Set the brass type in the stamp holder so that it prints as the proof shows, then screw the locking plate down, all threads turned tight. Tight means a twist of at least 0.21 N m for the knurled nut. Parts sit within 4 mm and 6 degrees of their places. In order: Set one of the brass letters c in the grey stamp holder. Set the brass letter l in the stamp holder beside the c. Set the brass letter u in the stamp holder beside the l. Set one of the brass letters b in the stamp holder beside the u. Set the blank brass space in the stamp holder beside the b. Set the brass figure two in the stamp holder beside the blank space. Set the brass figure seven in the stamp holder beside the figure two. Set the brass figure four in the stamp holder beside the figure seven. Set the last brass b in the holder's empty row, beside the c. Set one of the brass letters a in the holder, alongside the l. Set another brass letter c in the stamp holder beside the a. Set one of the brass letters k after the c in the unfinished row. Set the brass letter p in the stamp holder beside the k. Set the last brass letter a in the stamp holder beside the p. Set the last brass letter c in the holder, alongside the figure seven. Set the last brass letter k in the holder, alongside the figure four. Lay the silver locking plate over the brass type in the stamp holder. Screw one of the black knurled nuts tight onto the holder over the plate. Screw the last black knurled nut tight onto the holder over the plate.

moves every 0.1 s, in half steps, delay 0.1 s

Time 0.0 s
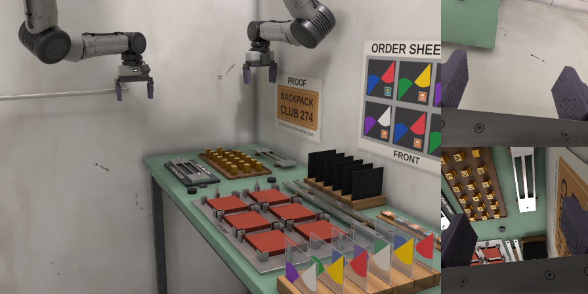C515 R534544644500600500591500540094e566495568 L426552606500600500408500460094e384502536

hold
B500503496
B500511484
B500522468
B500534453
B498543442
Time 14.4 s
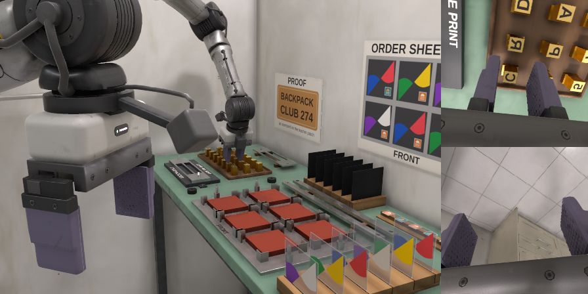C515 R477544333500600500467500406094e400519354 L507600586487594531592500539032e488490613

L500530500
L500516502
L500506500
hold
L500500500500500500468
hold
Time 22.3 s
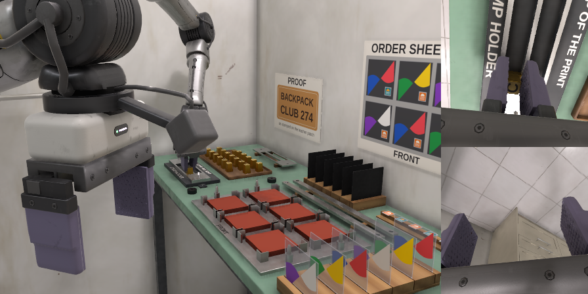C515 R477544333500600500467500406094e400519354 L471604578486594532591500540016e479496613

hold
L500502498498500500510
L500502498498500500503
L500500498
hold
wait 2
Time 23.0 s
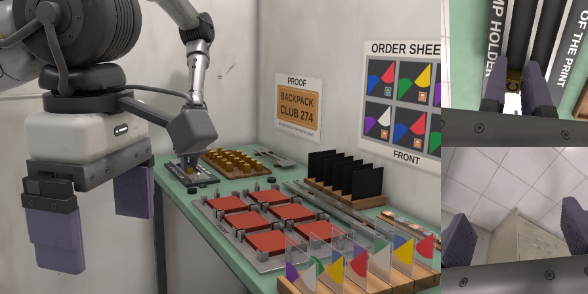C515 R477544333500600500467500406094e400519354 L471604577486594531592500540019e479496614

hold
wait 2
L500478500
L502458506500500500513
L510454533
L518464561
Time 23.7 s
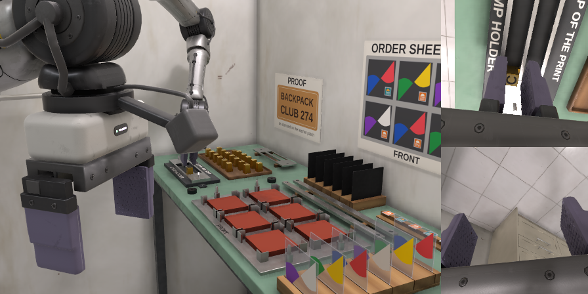C515 R477544333500600500467500406094e400519354 L471598578486594531591500540019e480493615

L524478582
L528490592500502500500
L527496596
L527498596
L527502596
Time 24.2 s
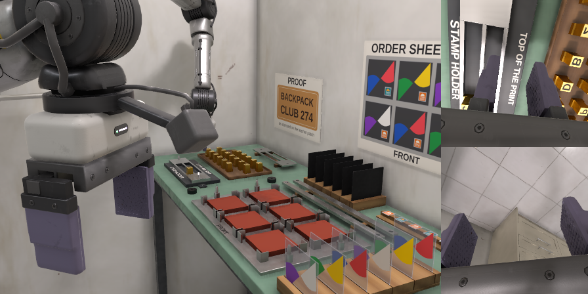C515 R477544333500600500467500406094e400519354 L478594601486594531592500540032e481477620

L529504598
L529506598
L527510594502502500500
L522514580
L518516563
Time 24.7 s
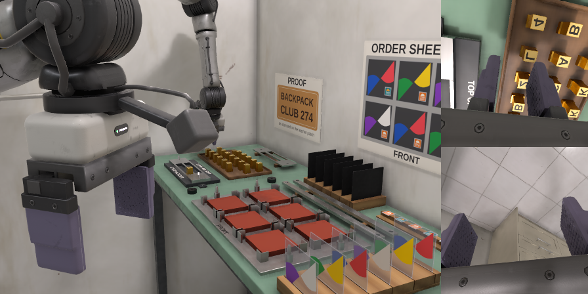C515 R477544333500600500467500406094e400519354 L485596627486594532592500539032e481472621

L512510535
L505504512
hold
hold
L498518498
L498534498
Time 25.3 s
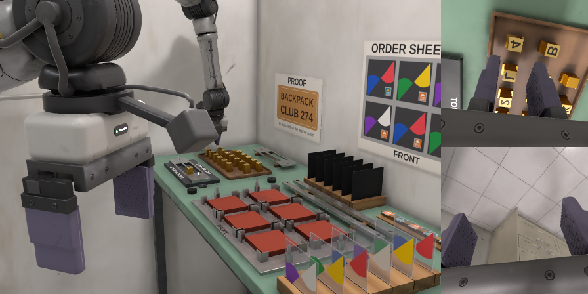C515 R477544333500600500467500406094e400519354 L487598633487594532592500539032e481474621

L498540498
L500530500
L500518500
L500506500
hold
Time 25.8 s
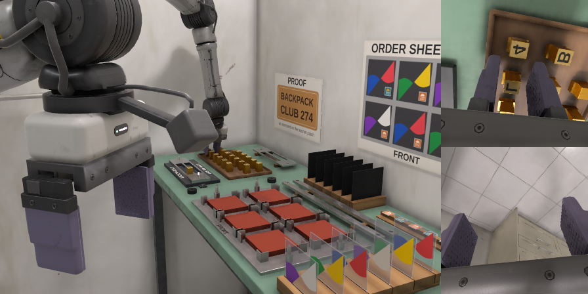C515 R477544333500600500467500406094e400519354 L487606633486594532592500539032e480481619

L500500500500500500468
L500500500
hold
hold
hold
hold
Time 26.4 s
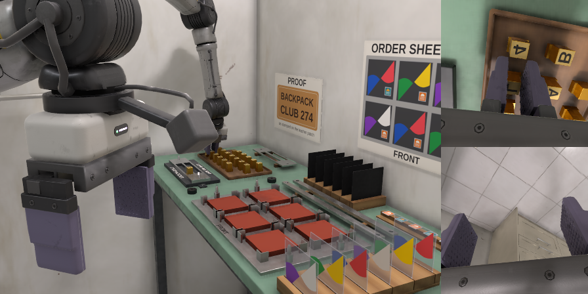C515 R477544333500600500467500406094e400519354 L487606633486594532592500539017e480482619

hold
hold
L500476500
L498452496
L490442473
L478448440
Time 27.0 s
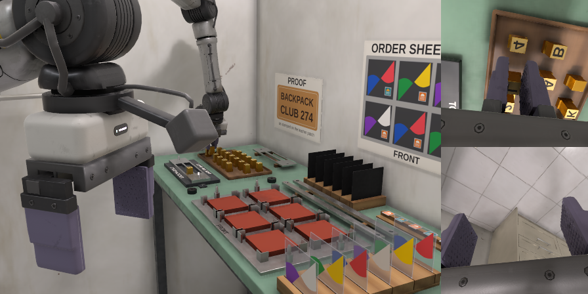C515 R477544333500600500467500406094e400519354 L487599632487594532592500539016e480477620

L468464414
L465478403
L461488397500498500500
L461492393
L461498395
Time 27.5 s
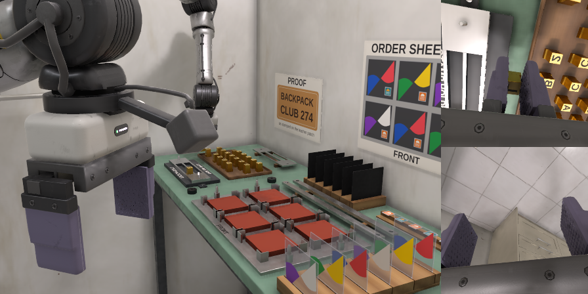C515 R477544333500600500467500406094e400519354 L478592608487594532592500539016e481471621

L463504399e501550488
L465510403500498500500
L470518416
L480528448
L494534477
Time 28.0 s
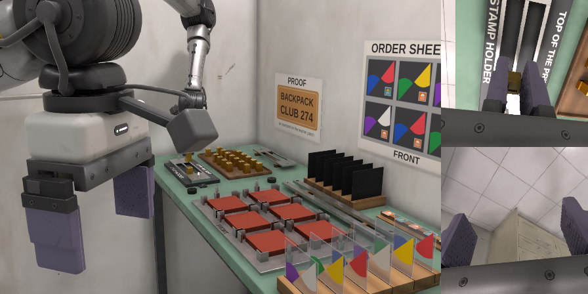C515 R477544333500600500467500406094e400519354 L469594583486594532592500540016e480484618

L504530494
L504524496
hold
L500504500
hold
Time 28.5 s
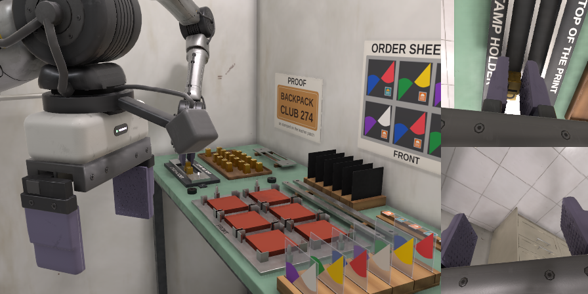C515 R477544333500600500467500406094e400519354 L469600581486594532592500540016e479491616

hold
L500502500
L500506502498500500500
L500510500
L500512498
L502512496
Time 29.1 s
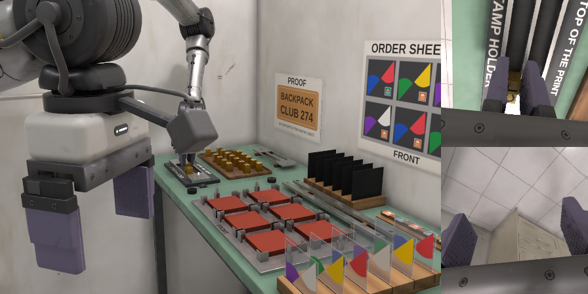C515 R477544333500600500467500406094e400519354 L469602582486594531592500540016e479492615

L502510496
hold
L500502498
hold
hold
hold
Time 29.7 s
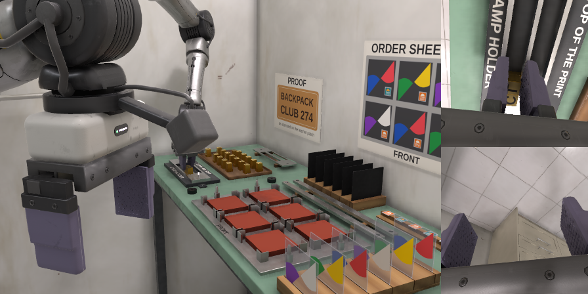C515 R477544333500600500467500406094e400519354 L469604581486594531592500540016e479494614

L502502498500500500510
L502502498500500500503
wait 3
L500500500
hold
hold
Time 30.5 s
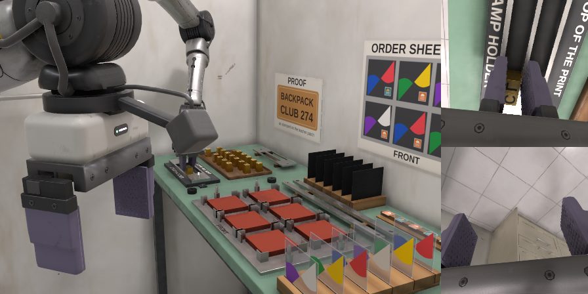C515 R477544333500600500467500406094e400519354 L470604581486594531592500540019e479494614

hold
L498478500
L504456504500500500513
L529454520
L556464534
L575478545
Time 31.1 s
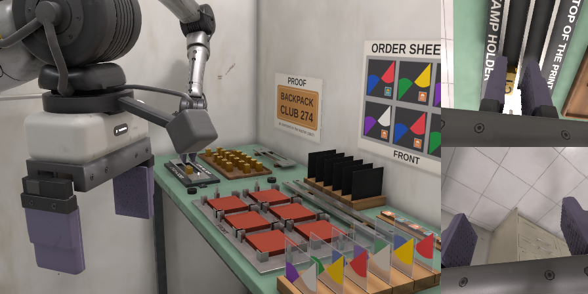C515 R477544333500600500467500406094e400519354 L470598582486594531592500540019e480488617

L584488554
L588496556500502500500
L588500556
L588502554
L588504556
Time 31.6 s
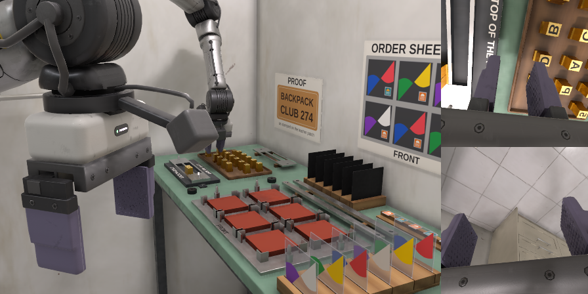C515 R477544333500600500467500406094e400519354 L491594595486594531592500539032e484479618

L588506556
L586510554500502500500
L575514547
L558516536
L533510520
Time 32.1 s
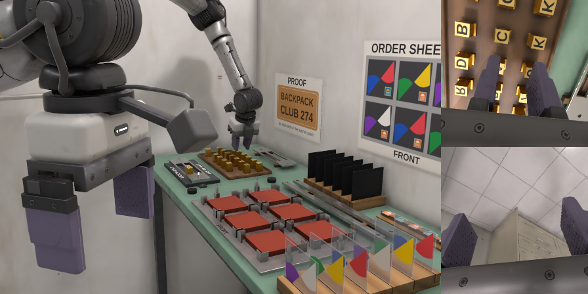C515 R477544333500600500467500406094e400519354 L516597611486594531592501539032e487482616

hold
hold
hold
hold
L500518502
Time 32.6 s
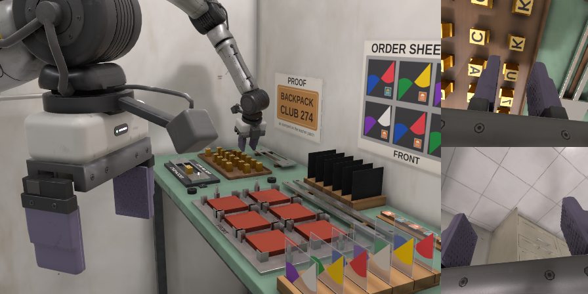C515 R477544333500600500467500406094e400519354 L520598613487594531592500539032e488484615

L502536502
L500540498
L500532498
L500518500
hold
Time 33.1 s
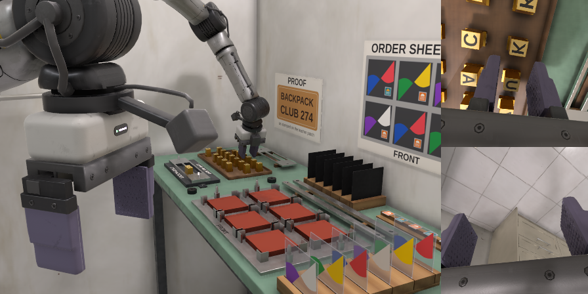C515 R477544333500600500467500406094e400519354 L520605613487594531592500539032e488491612

hold
L500498500500500500468
hold
L500500500
hold
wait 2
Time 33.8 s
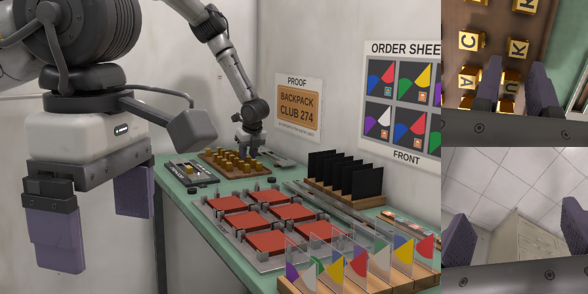C515 R477544333500600500467500406094e400519354 L520606613487594531592500539024e488491612

hold
hold
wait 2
L500476500
L496454498
L475444490
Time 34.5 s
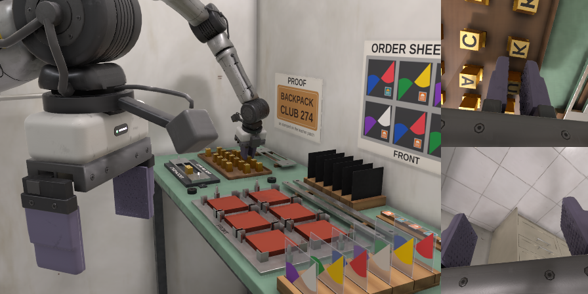C515 R476544333500600500467500406094e400519354 L520604613487594531592500539016e488490613

L448452476
L424466463
L415478458
L411486454500498500500
L409490453
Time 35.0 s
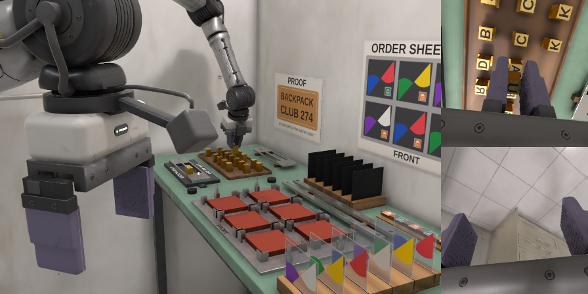C515 R477544333500600500467500406094e400519354 L506593606487594532592500538016e485477618

L409494455
L409498455
L409502455
L409504453498498502500
L417510458
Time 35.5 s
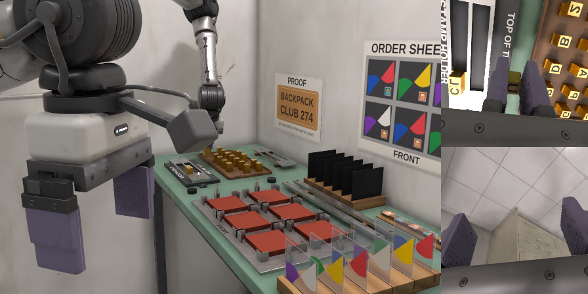C515 R477544333500600500467500406094e400519354 L482592594487594532592500539016e482477619

L428516463e493538491
L458528475
L489534487
L502530496
L502522496
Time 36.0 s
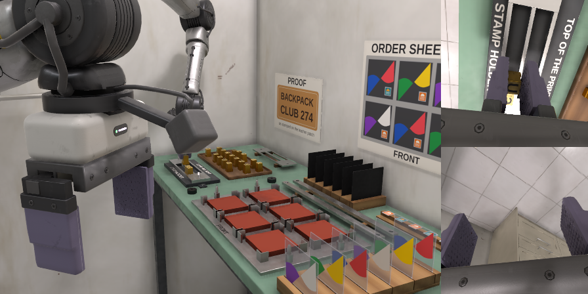C515 R476544333500600500467500406094e400519354 L467596586486594531592500540016e480486618

L502512496
L502504498
hold
hold
L500502500
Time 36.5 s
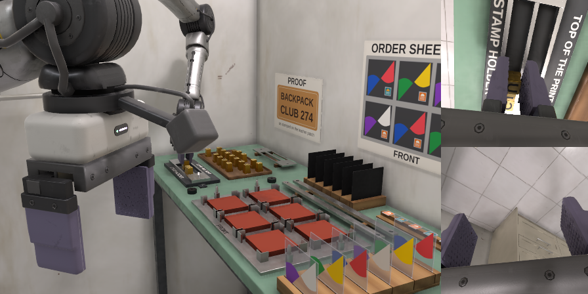C515 R477544333500600500467500406094e400519354 L468600585486594531592501540016e479489617

L500506500
L500510500
L500512500
L500512498
L502510496
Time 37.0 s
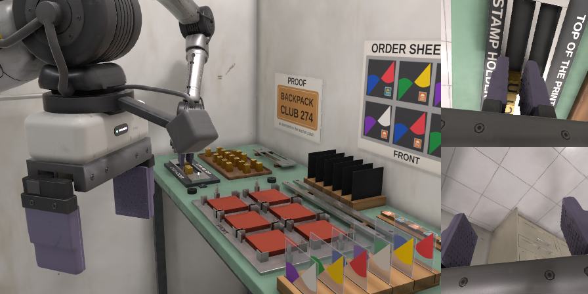C515 R477544333500600500467500406094e400519354 L468603585486594531592501540016e479491616

L502506496
L502504496
hold
hold
hold
L500502498500500498510
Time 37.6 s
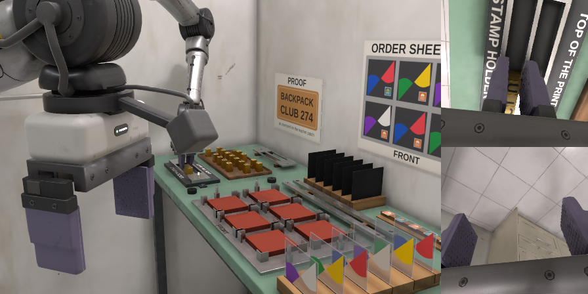C515 R477544333500600500467500406094e400519354 L468604585486594531592501540016e479492615

L500502500500500498503
hold
hold
hold
hold
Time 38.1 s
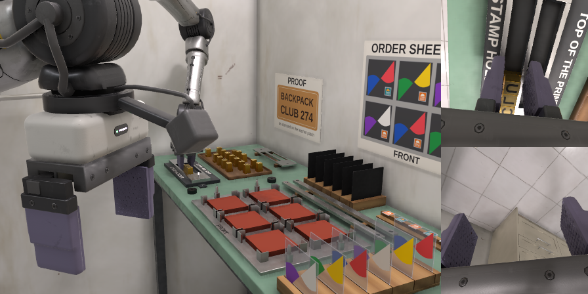C515 R477544333500600500467500406094e400519354 L468604585487594531592500540024e479492615

hold
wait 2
L500476500
L504456502500500500513
L524452526
L547464549
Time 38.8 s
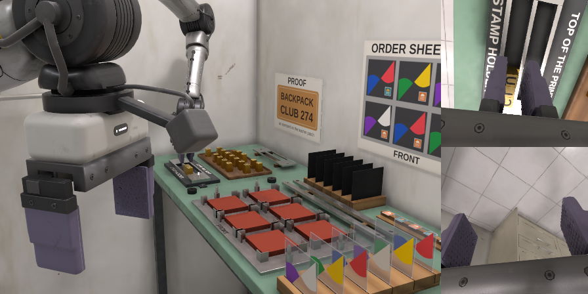C515 R477544333500600500467500406094e400519354 L469598585487594531592500540019e479489617

L565478569
L571490579500502500500
L574502581
L575508579
L565516569
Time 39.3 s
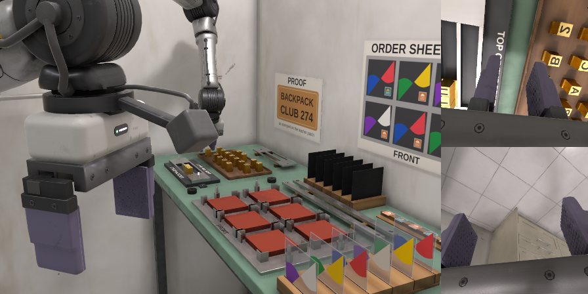C515 R477544333500600500467500406094e400519354 L486595605487594531592500539032e482476620

L550520554502502500500
L528514528
L509504509
L500500502500500500500
hold
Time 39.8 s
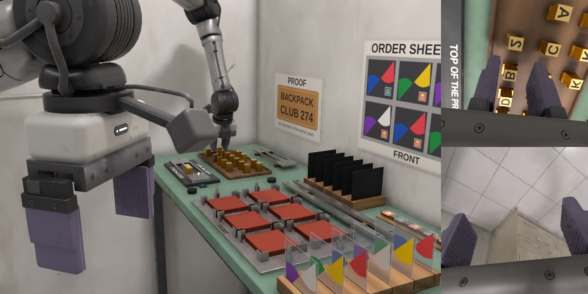C515 R477544333500600500467500406094e400519354 L495598614487594532592500539032e483477619

hold
L500518500
L500534500
L498540496
L498530498
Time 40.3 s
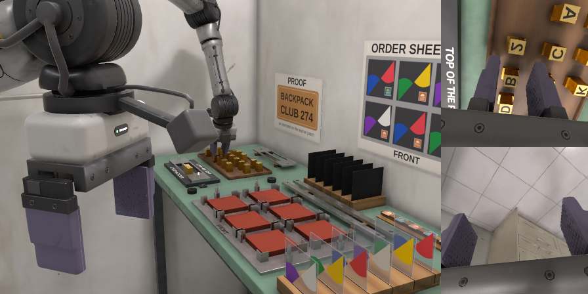C515 R477544333500600500467500406094e400519354 L495601614487594532592500539032e483481618

L500518500
hold
hold
L500500500500500500468
hold
hold
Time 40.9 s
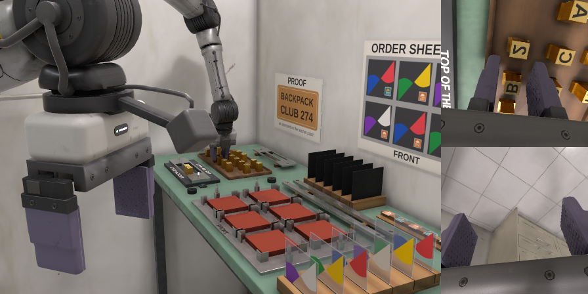C515 R477544333500600500467500406094e400519354 L495606614487594532592500539032e483485617

hold
hold
hold
hold
hold
L500476500
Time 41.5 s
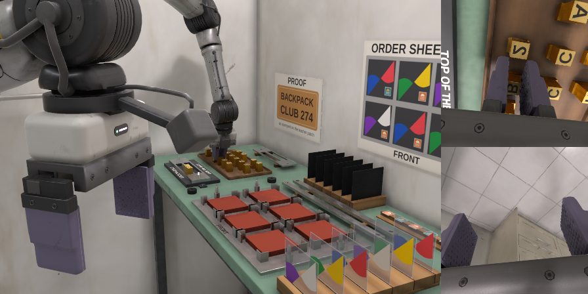C515 R477544333500600500467500406094e400519354 L495606614487594532592500539016e483485617

L496452498
L481440485
L458446467
L435462449500498500500
L424478440
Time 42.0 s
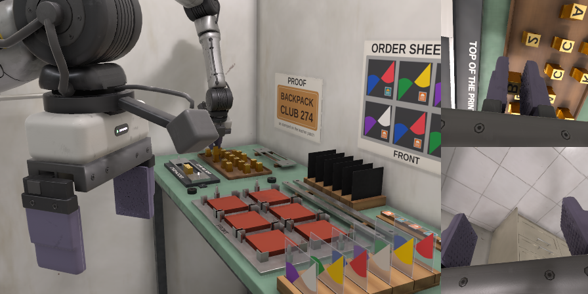C515 R477544333500600500467500406094e400519354 L491595610487594532592500539016e482475620

L420490436
L420498436
L424508440500498502500
L436518447
L462530465
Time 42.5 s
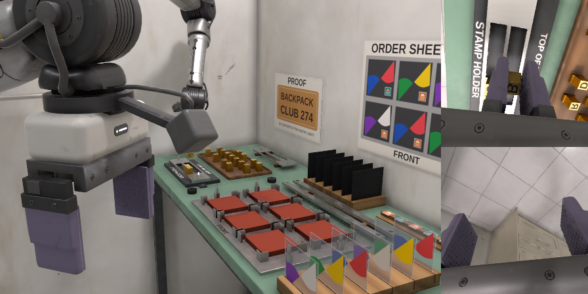C515 R477544333500600500467500406094e400519354 L470592594486594532592500540016e480478620

L489536485
L502532496
L504522496e505518492
L502512496
hold
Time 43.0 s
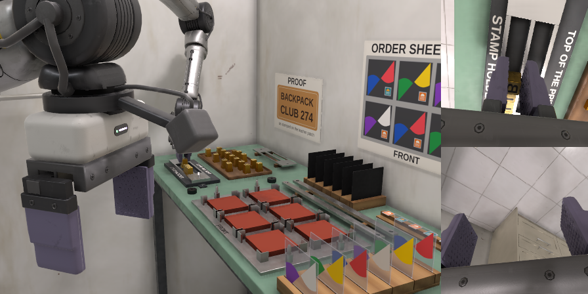C515 R477544333500600500467500406094e400519354 L466600589486594532592500540016e479487617

hold
L500498502
hold
hold
L498502500
L498506500
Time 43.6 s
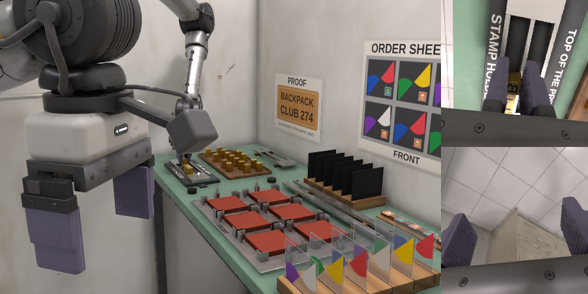C515 R477544333500600500467500406094e400519354 L466601589486594532592500540016e479488617

L500510498
L500512498
L502512498
L500510498
L502506496
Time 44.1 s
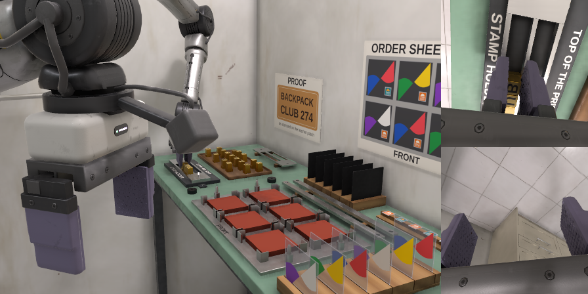C515 R477544333500600500467500406094e400519354 L466603589486594532592500540016e479490616

L502504496
hold
hold
L500502500500500498510
L500502500500500498503
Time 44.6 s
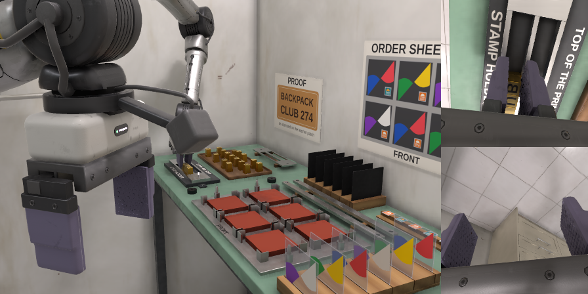C515 R477544333500600500467500406094e400519354 L466604588486594532592500540016e479491616

hold
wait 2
L500500500
hold
hold
L500478500
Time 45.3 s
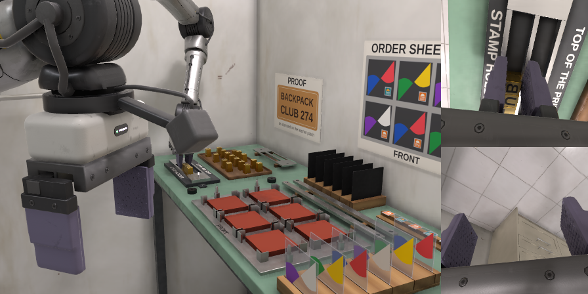C515 R477544333500600500467500406094e400519354 L466604588487594532592500540019e479491616

L504456504500500500513
L520454525
L537466549
L551478566
L561488576
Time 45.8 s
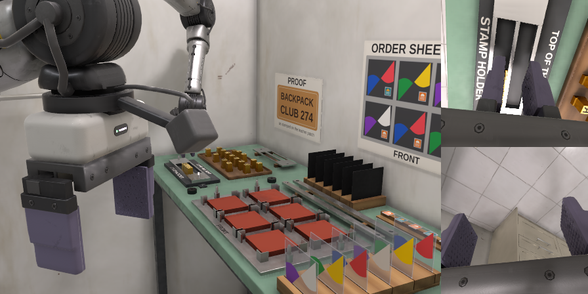C515 R477544333500600500467500406094e400519354 L470596593487594532592500540027e480481619

L562494581
L563498579
L563500579500502500500
L563502579
L561502578
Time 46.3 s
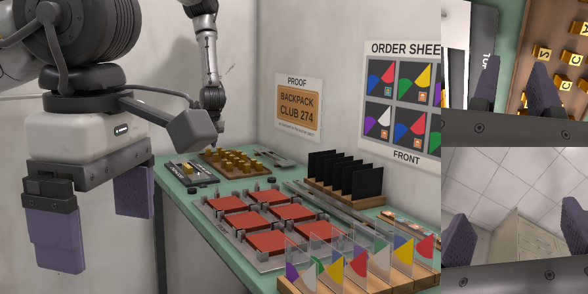C515 R477544333500600500467500406094e400519354 L486594614487594532592500540032e482473620

L563504579
L563506579
L559510576500502500500
L551512566
L541514551
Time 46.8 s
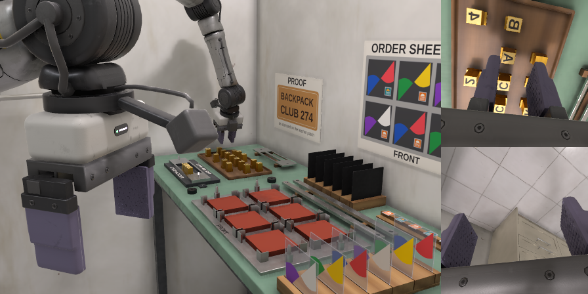C515 R477544333500600500467500406094e400519354 L501596633487594531592500539032e483475619

L524510528
hold
L500500502
hold
L498504500
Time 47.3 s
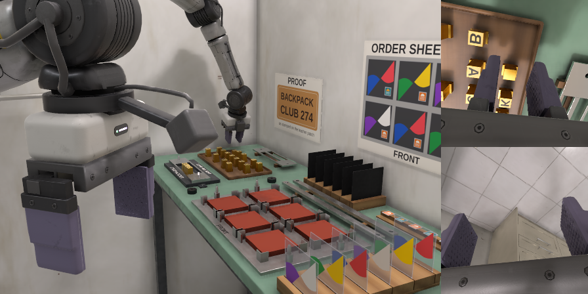C515 R477544333500600500467500406094e400519354 L508598642487594532592500539032e484479618

L498524500
L498544500
L498546498
L500534498
L500516500
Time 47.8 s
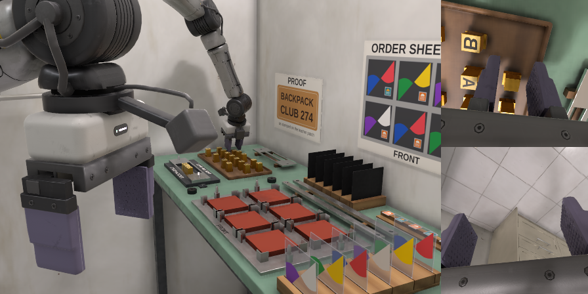C515 R477544333500600500467500406094e400519354 L508606642487594531592500539032e484486616

hold
hold
L500500502500500500468
hold
hold
hold
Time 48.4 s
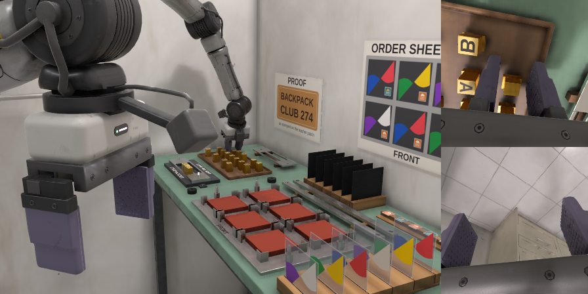C515 R477544333500600500467500406094e400519354 L508607642487594532592500539027e484489615

hold
hold
hold
hold
L500476500
L496454496
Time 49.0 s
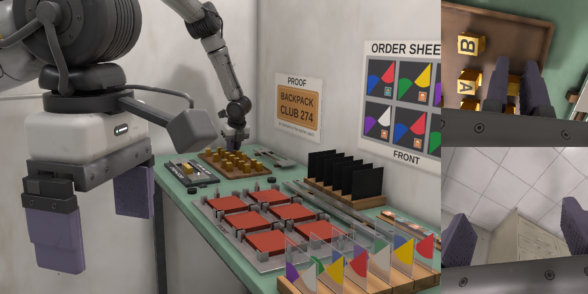C515 R477544333500600500467500406094e400519354 L508607642487594531592500539016e484489615

L479444478
L455450453
L437466431
L427478425
L423486420500498500500
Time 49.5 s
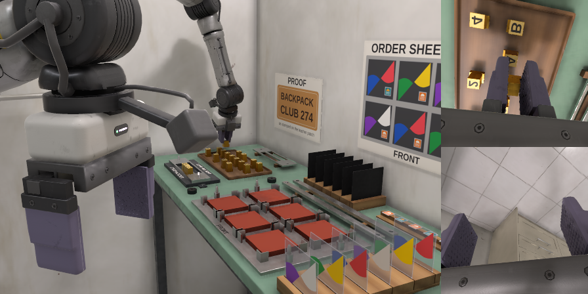C515 R477544333500600500467500406094e400519354 L500595633487594532592499538016e483473620

L424492418
L424496418
L424498418
L424500418
L425504421498498502500
